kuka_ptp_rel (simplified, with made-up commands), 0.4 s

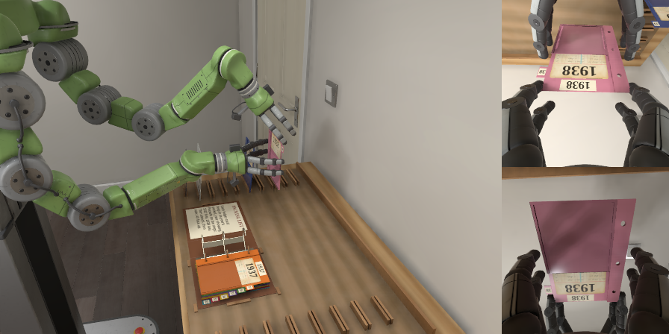R joints -28 -7 32 74 -61 -30 -15, 681 -1 225, 100 6 -1, -6 100 1, 126, tips 19 -75 146, 18 76 146, -18 76 146, -18 -75 146. L joints -24 37 26 70 121 123 67, 706 -1 318, 60 5 -80, -6 100 2, 121, tips 18 69 146, 18 -68 146, -18 -58 148, -18 59 148. Torso joints 789. Base. Camera 427 -989 719, 16 87 -46, 98 -19 -1

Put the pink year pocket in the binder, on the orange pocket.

R: PTP_REL {A1 0.34, A2 1.06, A3 -0.30, A4 -0.90, A5 -0.08, A6 0.42, A7 -0.09}
L: GRIP(106.3)
